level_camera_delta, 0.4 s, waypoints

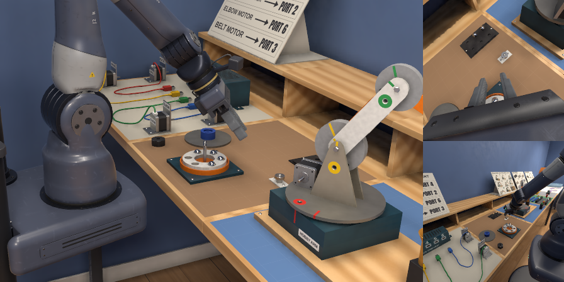R 77 470 1226, 60 80 -1, -2 0 -100, 30. Camera 573, 1 38 93, 100 -3 0

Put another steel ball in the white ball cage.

R649525527499514492500
